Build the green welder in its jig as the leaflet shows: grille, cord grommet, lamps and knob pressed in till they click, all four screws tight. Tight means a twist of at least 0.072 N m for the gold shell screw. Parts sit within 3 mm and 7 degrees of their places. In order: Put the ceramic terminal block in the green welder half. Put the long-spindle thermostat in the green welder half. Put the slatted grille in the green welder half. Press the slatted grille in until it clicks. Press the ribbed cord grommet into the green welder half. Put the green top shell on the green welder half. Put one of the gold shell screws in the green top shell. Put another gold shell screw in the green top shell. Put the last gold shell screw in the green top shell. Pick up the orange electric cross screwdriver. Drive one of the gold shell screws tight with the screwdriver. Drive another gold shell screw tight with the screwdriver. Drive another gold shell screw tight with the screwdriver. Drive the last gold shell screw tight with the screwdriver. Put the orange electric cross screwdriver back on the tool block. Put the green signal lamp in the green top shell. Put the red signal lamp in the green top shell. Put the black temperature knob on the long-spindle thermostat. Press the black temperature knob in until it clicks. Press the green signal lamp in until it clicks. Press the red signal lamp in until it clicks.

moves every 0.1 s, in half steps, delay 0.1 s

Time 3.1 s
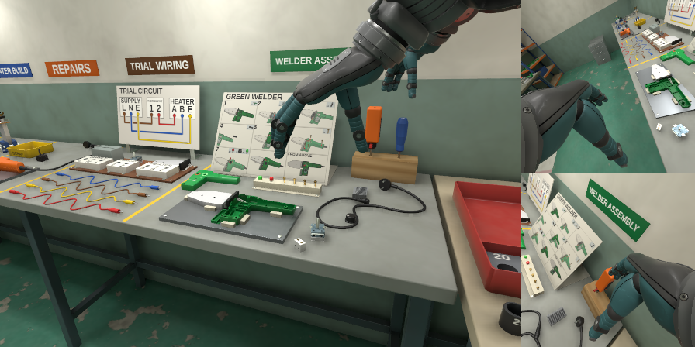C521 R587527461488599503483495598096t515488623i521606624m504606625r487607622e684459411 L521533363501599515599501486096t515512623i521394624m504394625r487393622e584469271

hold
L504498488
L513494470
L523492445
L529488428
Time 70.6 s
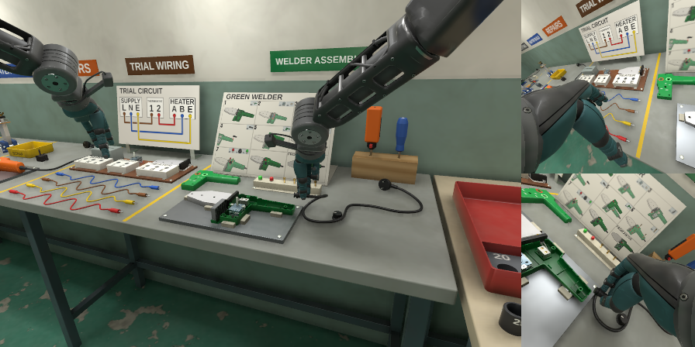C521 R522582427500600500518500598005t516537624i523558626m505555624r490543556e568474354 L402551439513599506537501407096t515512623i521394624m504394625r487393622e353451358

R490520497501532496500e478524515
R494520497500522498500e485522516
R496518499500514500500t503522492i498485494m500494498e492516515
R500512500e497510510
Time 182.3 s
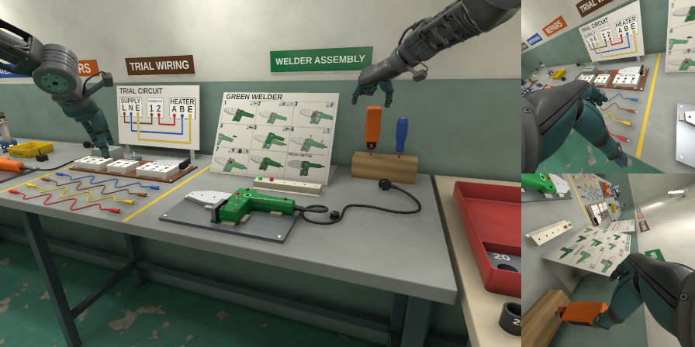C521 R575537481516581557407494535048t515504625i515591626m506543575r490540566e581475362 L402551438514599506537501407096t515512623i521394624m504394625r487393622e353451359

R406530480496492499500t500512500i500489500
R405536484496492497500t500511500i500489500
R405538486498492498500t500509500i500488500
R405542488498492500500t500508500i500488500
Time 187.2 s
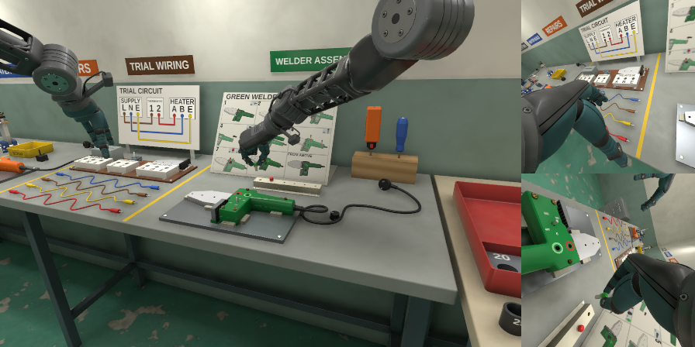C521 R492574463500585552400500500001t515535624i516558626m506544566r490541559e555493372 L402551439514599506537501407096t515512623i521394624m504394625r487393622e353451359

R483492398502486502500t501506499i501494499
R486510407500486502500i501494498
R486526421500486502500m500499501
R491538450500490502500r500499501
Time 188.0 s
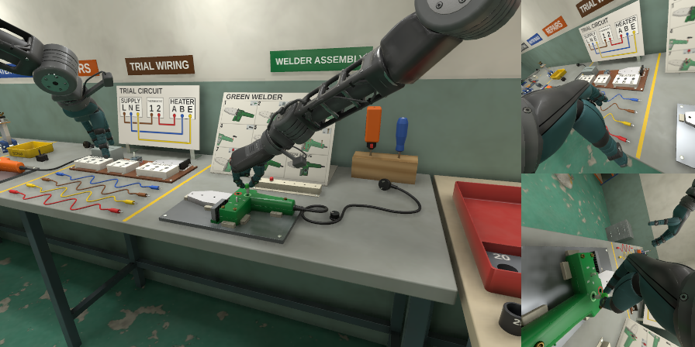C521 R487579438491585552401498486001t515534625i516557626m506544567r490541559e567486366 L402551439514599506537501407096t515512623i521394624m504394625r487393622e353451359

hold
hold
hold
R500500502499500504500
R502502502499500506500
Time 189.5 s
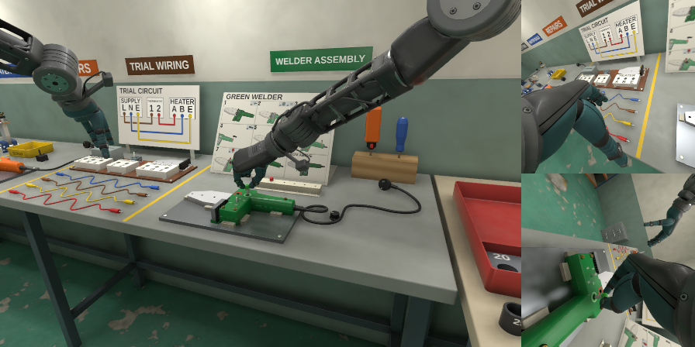C521 R487580438486585552401492486001t515534625i516557626m506544567r490541559e573487372 L402551439514599506537501407096t515512623i521394624m504394625r487393622e353451359

R500508500
R500516500
R500520500
R500514498
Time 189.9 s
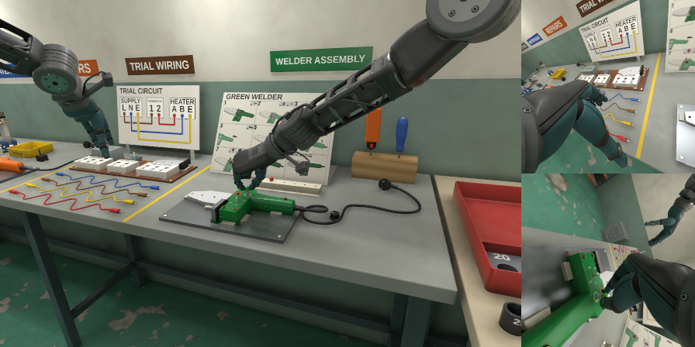C521 R487582438486585552401492486001t515534625i516557626m506544567r490541559e573488373 L402551439514599506537501407096t515512623i521394624m504394625r487393622e353451359

R500506500
hold
hold
Rt501505499i500496499
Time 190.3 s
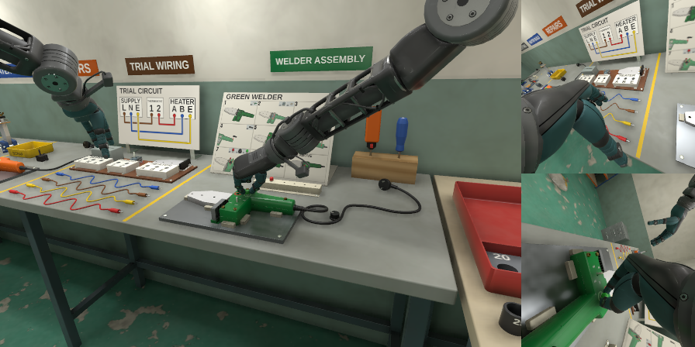C521 R488584438486585552401492486001t515534625i516557626m506544567r490541559e573489375 L402551439514599506537501407096t515512623i521394624m504394625r487393622e353451359

Rt500502500i500499500
Rt500499500i500501500
Rt500497500i500503500
Rt500495500i499505500
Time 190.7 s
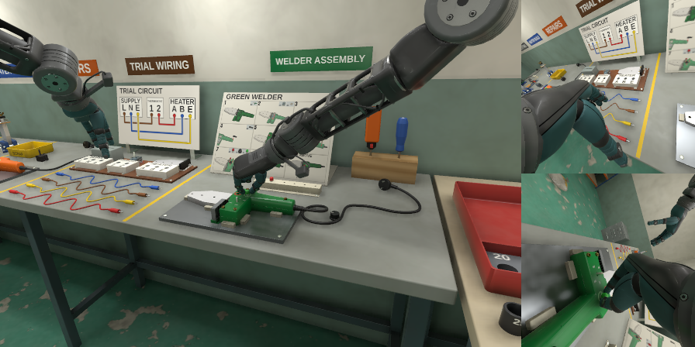C521 R488584438486585552401492486002t515534625i516559626m506544567r490541559e573489375 L402551438514599506537501407096t515512623i521394624m504394625r487393622e353451359

Rt500494499i499506499m500500502r500499503
Ri499504499r500499505
Rm500500502r500499505
R500498498t501500500m500500502
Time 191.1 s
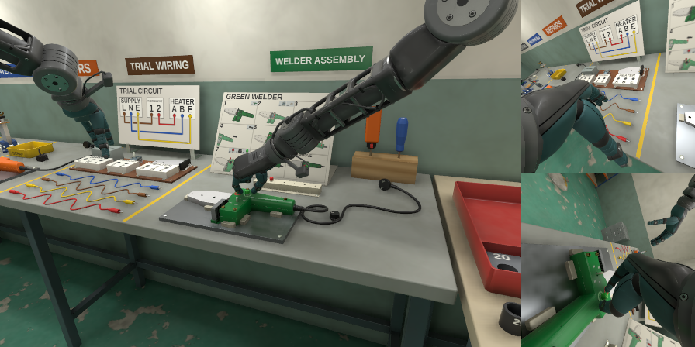C521 R487584438486585552401492486011t515528624i515564625m506544568r490540562e573489375 L402551439514599506537501407096t515512623i521394624m504394625r487393622e353451359

R503490492t501502500m500500502r500500502
R504480488m500500502e510488487
R504478486t500501500i500499500m500500502e510486485
R503480490m500500502e504488484
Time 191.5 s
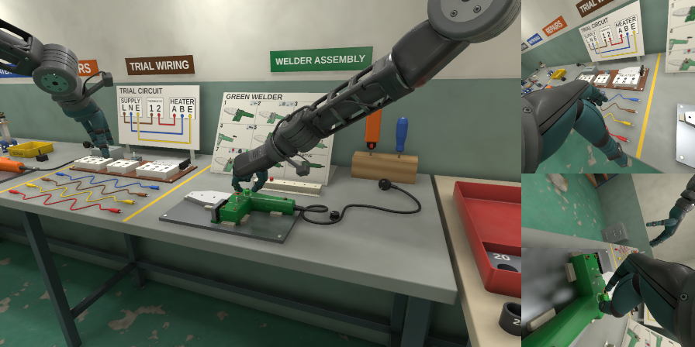C521 R488582436486585551401492486010t515529624i515565625m507544571r490540566e574487373 L402551438514599506537501407096t515512623i521394624m504394625r487393622e353451359

Rm500500502e502492488
Rm500500502
R500500500
hold
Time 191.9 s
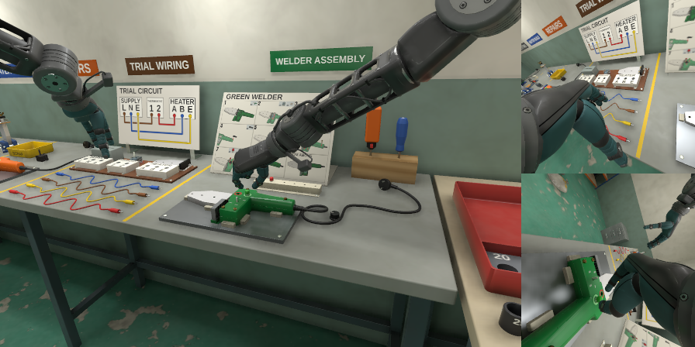C521 R488579435486585552401492486010t515529624i515564625m507543573r490540566e575486371 L402551439514599506537501407096t515512623i521394624m504394625r487393622e353451359

hold
hold
R510484502500496500500
R521468509500492498500
R535470534501490496500
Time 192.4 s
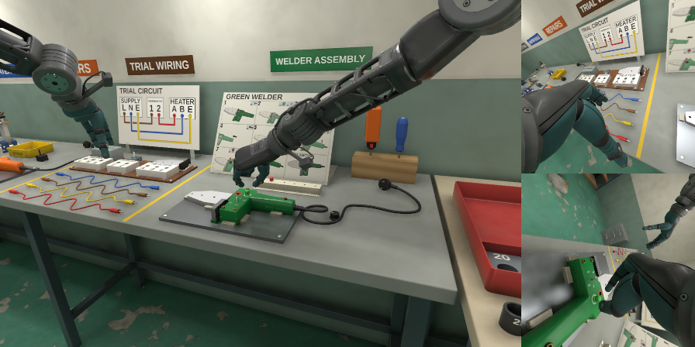C521 R489577435485585551402492485010t515529624i515564625m507543574r490540566e576485371 L401551439513599506537501407096t515512623i521394624m504394625r487393622e353451359

R541482561501488496500
R544496582501486496500
R545506592501484494500
R540516593501484494500
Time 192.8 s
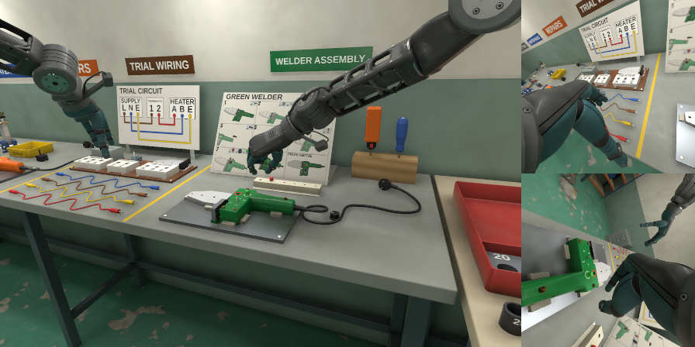C521 R498574449483585550403495475010t515529624i515564625m507543574r490540566e583485378 L402551439514599506537501407096t515512623i521394624m504394625r487393622e353451359

R537524591501484494500
R528532583503486496500
R518536569503488496500
R509534550501490496500
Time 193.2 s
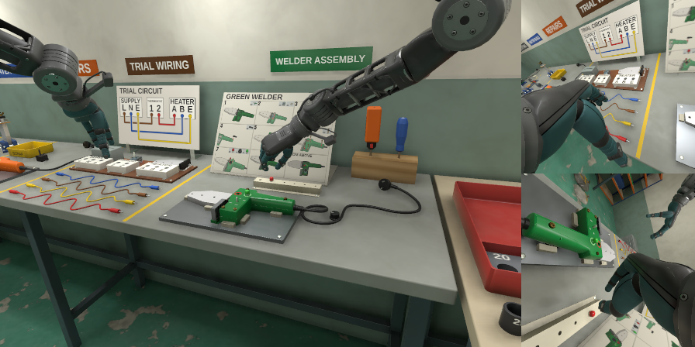C521 R505579467481585549406499465010t515529624i515564625m507543574r490540566e587489396 L402551439514599506537501407096t515512623i521394624m504394625r487393622e353451359

R503528533500494498500
R500516514
R498506502
R498500498500500498500
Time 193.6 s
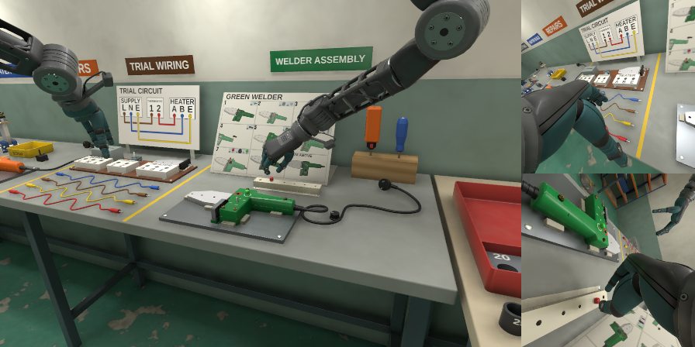C521 R506584473480585549408500461010t515529624i515564625m507543574r490540566e584493404 L402551439513599506537501407096t515512623i521394624m504394625r487393622e353451359

R500500500
hold
R500502500
R499512508
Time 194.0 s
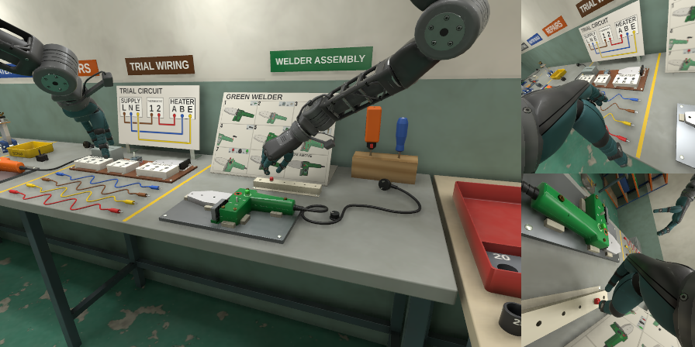C521 R506584473481585549408501461010t515529624i515564625m507543574r490540566e584493404 L402551439514599506537501407096t515512623i521394624m504394625r487393622e353451359

R496522514
R493526517
R494526513
R496520512
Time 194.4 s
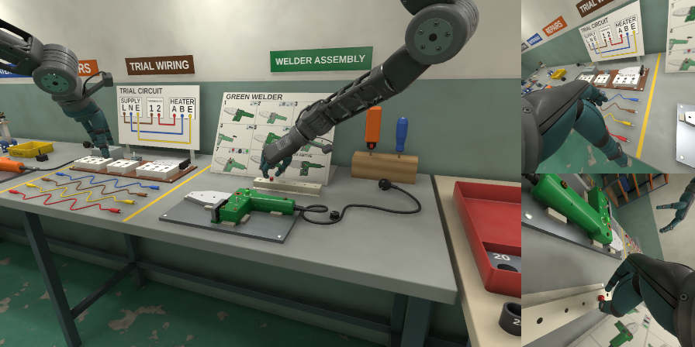C521 R505589476480585549408501461010t515529624i515564625m507543574r490540566e581494406 L402551439513599506537501407096t515512623i521394624m504394625r487393622e353451359

R499512506
R499506504
hold
R500500500
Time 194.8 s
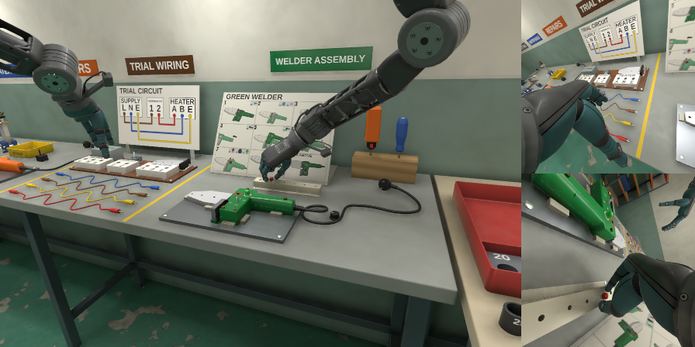C521 R505591477480585549408501461010t515529624i515564625m507543574r490540566e578496408 L402551439514599506537501407096t515512623i521394624m504394625r487393622e353451359

Rt500504499i500496499r500500499
Rt501507498i501493498m500500497r500500497
Rt500509498i501492498
Rt500507498i501494498m500500497r500500497
Rt500502500i500499500m500500497r500500497
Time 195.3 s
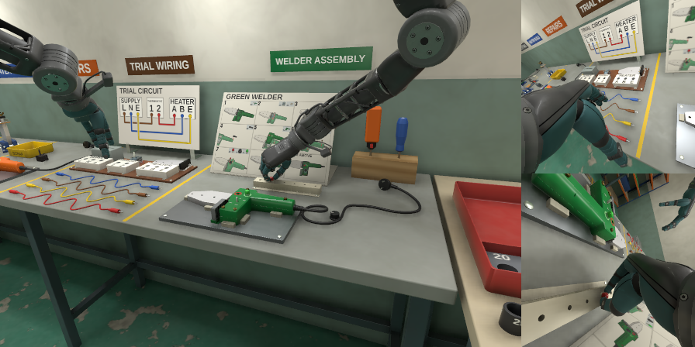C521 R505591477481585549408501461001t515535623i516559624m507543571r490540563e578496408 L402551439514599506537501407096t515512623i521394624m504394625r487393622e353451359

R500498500t500499501i500500501m500500497
R500486500m500500497r500501498
R500472500500498500500t500501500i500498500m500501498
R497458493498496500500t500503499r500501499
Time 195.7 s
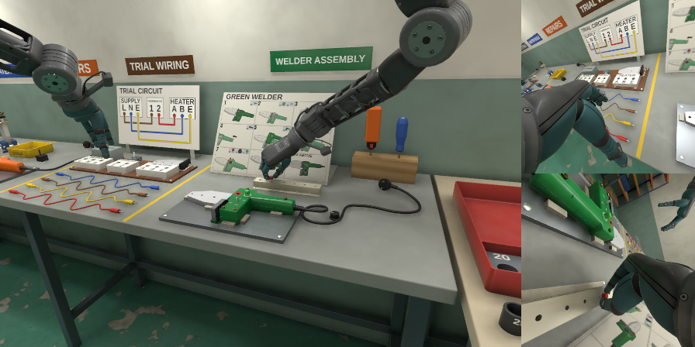C521 R505589477481585549408501461003t515533624i516559625m507544567r490541560e579495408 L402551439514599506537501407096t515512623i521394624m504394625r487393622e353451359

R489448482498494500500t500504499i500498499
R474444460500490502500
R461446437500486502500
R453456422500484502500t500502500i500497500
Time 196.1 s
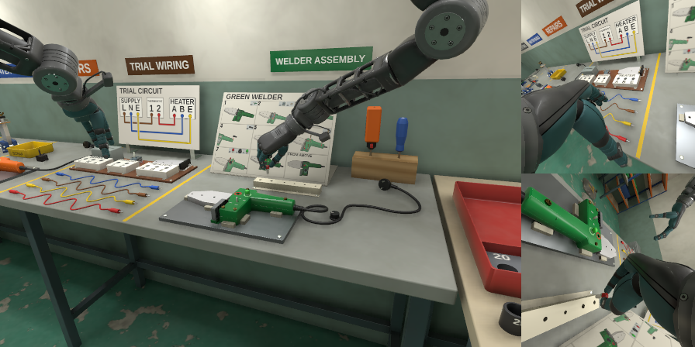C521 R501578471477585547410501456002t515535623i516559624m507545567r490542559e584492405 L402551439514599506537501407096t515512623i521394624m504394625r487393622e353451359

R448466417500484502500
R445478413499484504500
R443490412497486504500t501504499i501496499
R449510421498486502500
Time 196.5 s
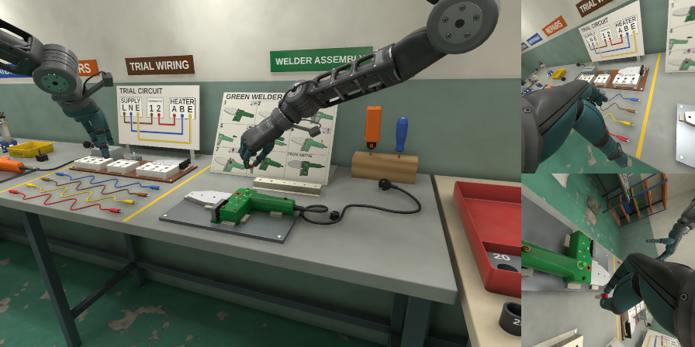C521 R489572453470585544416499446002t515534624i516559625m507544567r490542559e585491398 L402551439514599506537501407096t515512623i521394624m504394625r487393622e353451359

R457526435500486502500
R474536458500490502500t500504499
R489536480500494500500
R499524496
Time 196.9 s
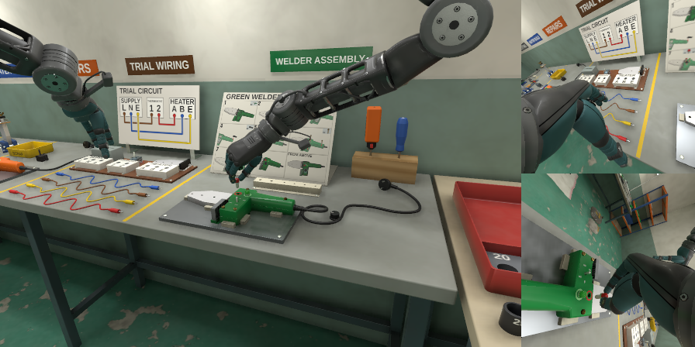C521 R481577441466585541421498439002t515535624i516558625m507544567r490542559e580493395 L402551438513599506537501407096t515512623i521394624m504394625r487393622e353451359

hold
hold
R500500502
hold
R500500500496500499500
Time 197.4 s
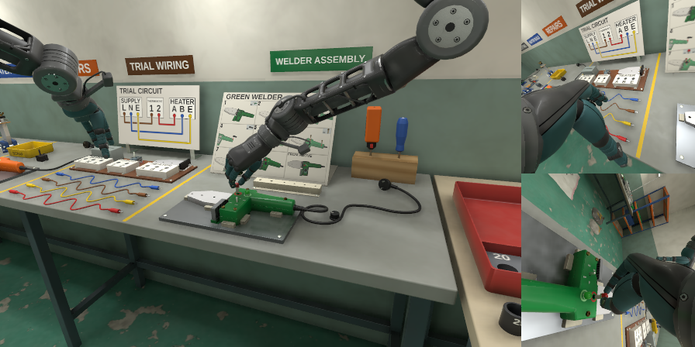C521 R481579441466585541421498438002t515535624i516558625m507544567r490542559e579494396 L402551439514599506537501407096t515512623i521394624m504394625r487393622e353451359

R502502500494500499500
R502502502494500499500
R500500502496500501500
R500500500
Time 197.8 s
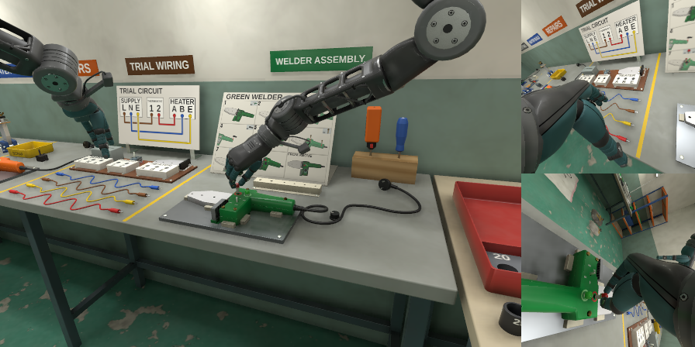C521 R481580441467586538421496439002t515535624i516558625m507544567r490542559e579494396 L402551439514599506537501407096t515512623i521394624m504394625r487393622e353451359

R502500500498500500500
hold
R500500500
hold
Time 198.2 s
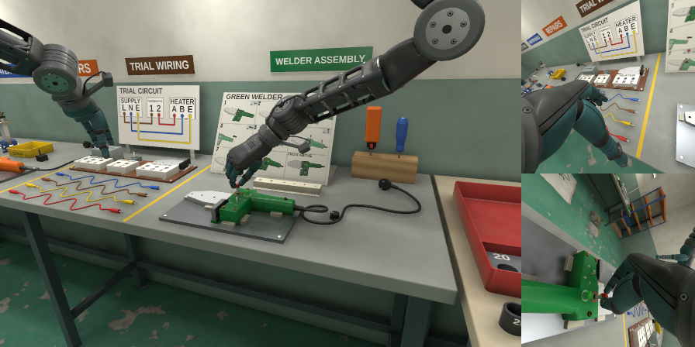C521 R482580441466587536421495439002t515535624i516558625m507544567r490542559e579494397 L402551439514599506537501407096t515512623i521394624m504394625r487393622e353451359

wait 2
R498504500
R498510500
R500516500
R502520500
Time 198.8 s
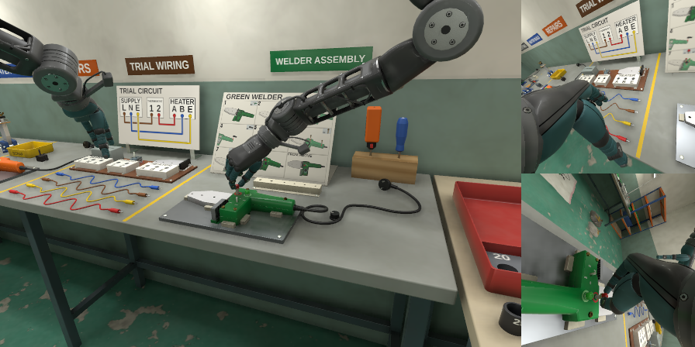C521 R481581441466587536421495439002t515535624i516558625m507544567r490542559e578494397 L402551439514599506537501407096t515512623i521394624m504394625r487393622e353451359

R502514500
R500506500
hold
hold
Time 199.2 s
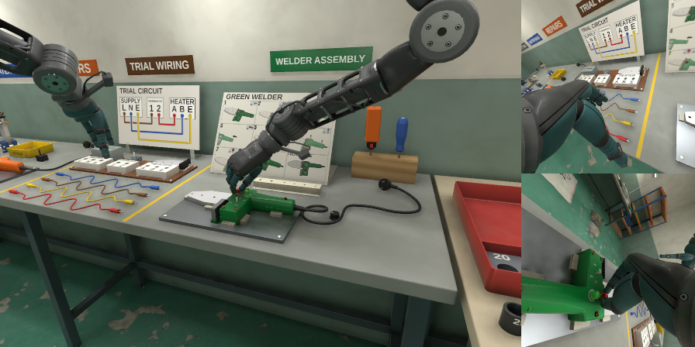C521 R482584441466587536421495439002t515535624i516558625m507544567r490542559e578495398 L402551439514599506537501407096t515512623i521394624m504394625r487393622e353451359

R500490500
R500482500
R500478500
R500480500t501503500
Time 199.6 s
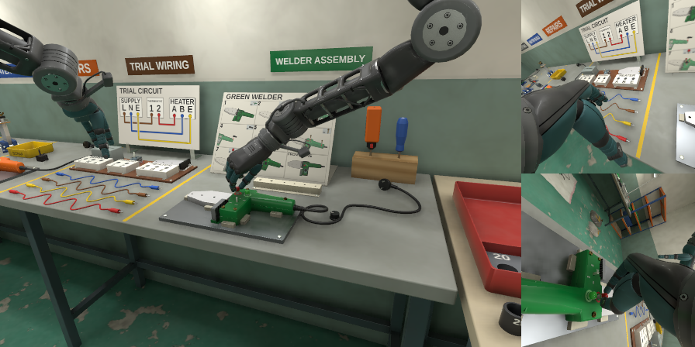C521 R481582441466587536421495439002t515535624i516558625m507544567r490542559e578494397 L402551439514599506537501407096t515512623i521394624m504394625r487393622e353451359

R500486500
hold
Rt501505499i500496499
hold
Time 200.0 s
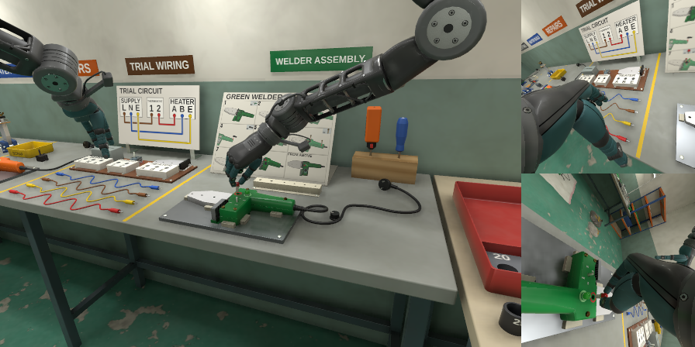C521 R481579441466587536421495439002t515535624i516558625m507544567r490542559e579494397 L402551439514599506537501407096t515512623i521394624m504394625r487393622e353451359

hold
R500502498504500501500
R500504498508500501500i501494499
R501506496510500502500
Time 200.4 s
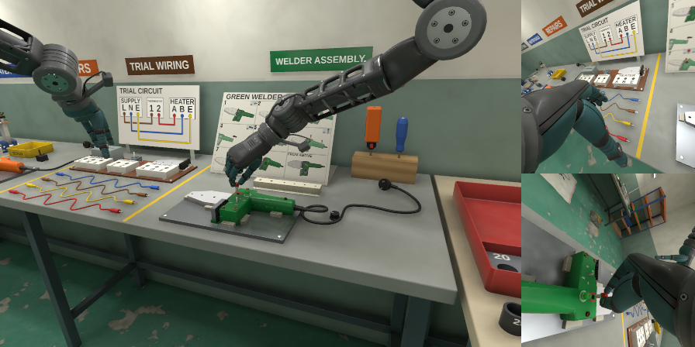C521 R481579441466586537421496439001t516535624i516559625m507544567r490542559e579494396 L402551439514599506537501407096t515512623i521394624m504394625r487393622e353451359

R500506498510500502500
hold
hold
hold
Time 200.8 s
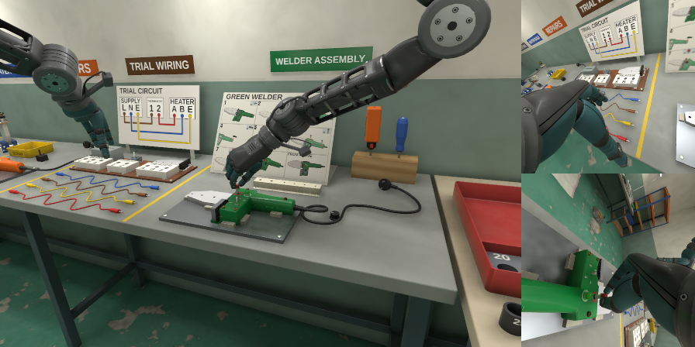C521 R482580440466584542421499438001t516535625i516558626m507544567r490542559e580493395 L402551438514599506537501407096t515512623i521394624m504394625r487393622e353451359

R502498500
hold
R500504502
R500508502
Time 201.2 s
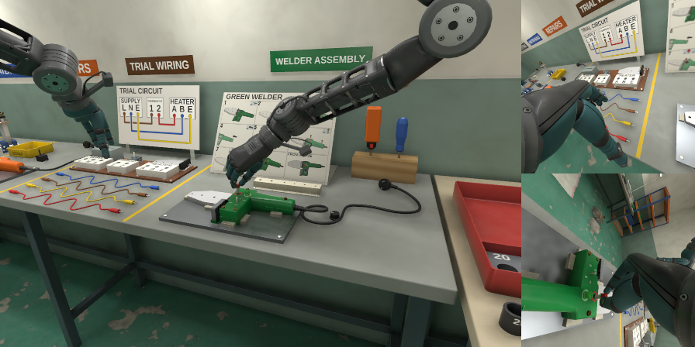C521 R482580440466584542421499438001t516535625i516558626m507544567r490542559e580493395 L402551439514599506537501407096t515512623i521394624m504394625r487393622e353451359

R500516500
R500520500e496504512
R500516500
R500506500
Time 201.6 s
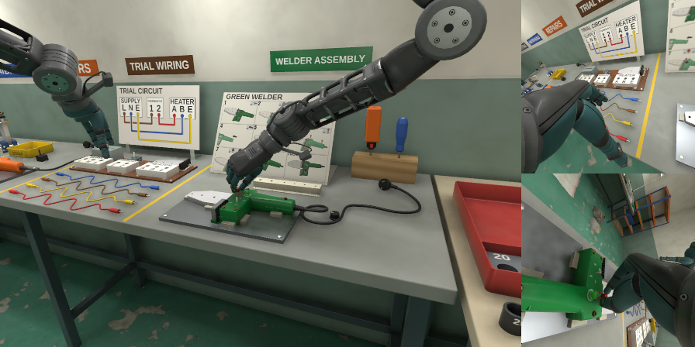C521 R482583441466584542421499438001t516535625i516558626m507544567r490542559e579494396 L402551438514599506537501407096t515512623i521394624m504394625r487393622e353451359

hold
hold
Rt500502499i500498499
Rt500499500i500499500
Rt500498500i500502500
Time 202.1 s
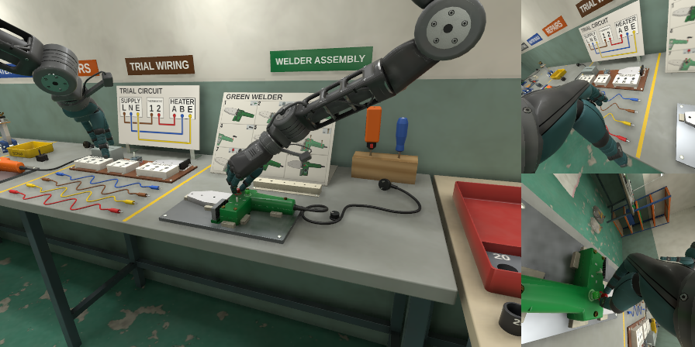C521 R482583440466584542421499438002t516535625i516558626m507544567r490542559e579494397 L402551439514599506537501407096t515512623i521394624m504394625r487393622e353451359

Rt500496500i500504500
Rt500494500i499507500m500500502r500500502
Rt500497500i499505500r500499504
Rr500499505
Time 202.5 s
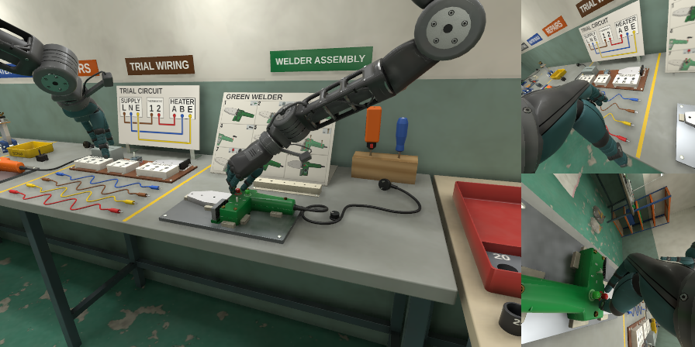C521 R482583440466584542421499438010t516529625i515563626m507544568r490541560e579494397 L402551439514599506537501407096t515512623i521394624m504394625r487393622e353451359

Rm499500502r500499504
R502494498
R505484493m500500502
R510480487t499500500m500500502r500500501
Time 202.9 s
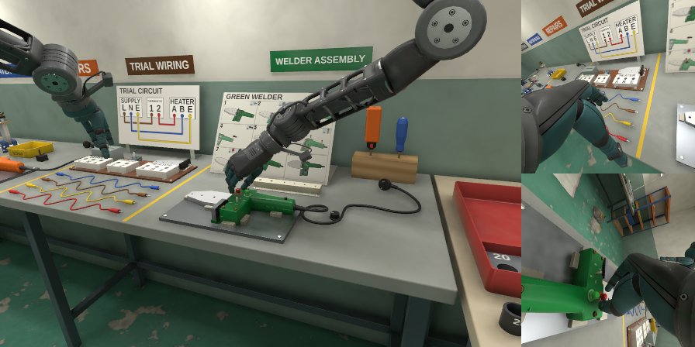C521 R482583440465584542421499438010t516529625i515565626m506544570r490540565e579494397 L402551439514599506537501407096t515512623i521394624m504394625r487393622e353451359

R508480487m500500502
R507484493i500499500m500500502
Rm500500502
hold
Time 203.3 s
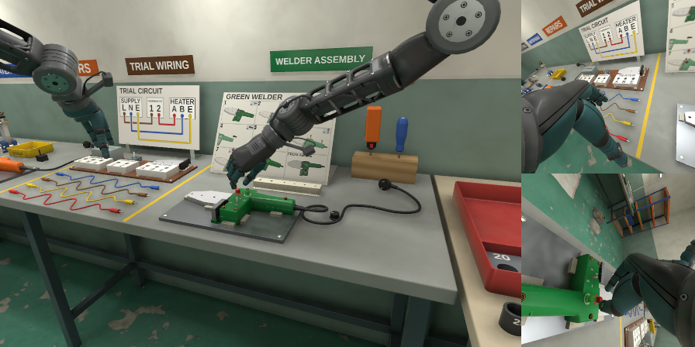C521 R484579438466584542421499438010t515529625i515565626m506544572r490540566e582492394 L402551439514599506537501407096t515512623i521394624m504394625r487393622e353451359

Rm500500501
Rm500499501
Rt500499500i500502500m500499502
Rt500490502i500512502m499500512
Rt500476502i502526502m498512532
Rt500466499i505534499m498539546
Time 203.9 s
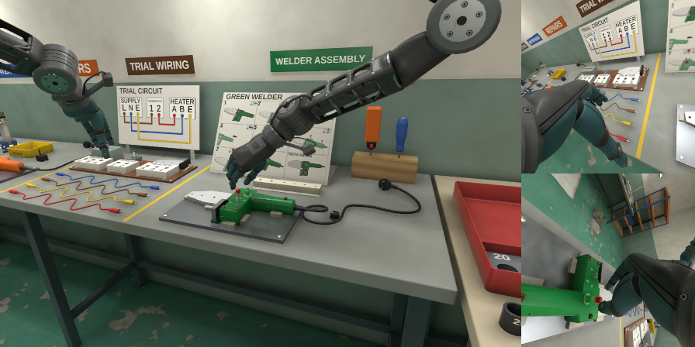C521 R484579438466584542421499438020t515523626i515572627m506543582r490540566e582492394 L402551439514599506537501407096t515512623i521394624m504394625r487393622e353451359

Rt500470497i505527497m499559536
Ri506515497m502545516
Rt500492498m502527502
hold
